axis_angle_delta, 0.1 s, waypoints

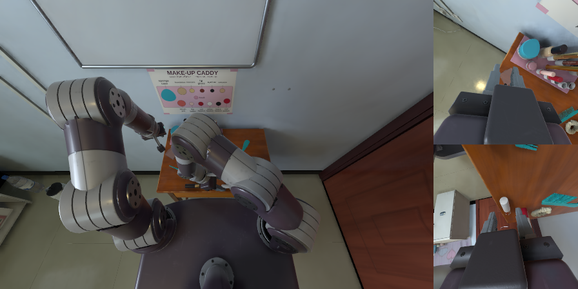R 259 -23 822, 1 -61 -79, 100 -1 2, 43. L 465 288 925, 44 15 -89, 35 -94 1, 26. Base. Head 0 57. Camera 11 4 1548, 54 0 -84, 0 -100 0

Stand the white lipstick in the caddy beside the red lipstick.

right position: 0.0 0.2 -0.4; rotation: 0.05 0.99 0.09 1.3
left position: -0.1 0.0 0.0; rotation: 0.90 -0.14 0.41 0.5
base: 0.0 0.0 0.0
head: 0.1 -0.1
